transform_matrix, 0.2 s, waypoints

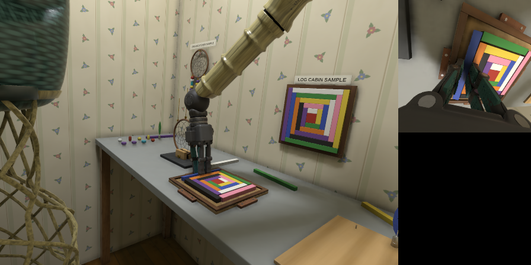R 507 -268 36, -9 -24 -97, -30 -92 25, 15. Camera -91 -620 289, 83 52 -18, 54 -84 8
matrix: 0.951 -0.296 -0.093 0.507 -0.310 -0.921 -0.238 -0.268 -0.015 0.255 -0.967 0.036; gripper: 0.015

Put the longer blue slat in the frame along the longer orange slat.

matrix: 0.951 -0.296 -0.093 0.507 -0.310 -0.919 -0.245 -0.268 -0.013 0.261 -0.965 0.036; gripper: 0.027
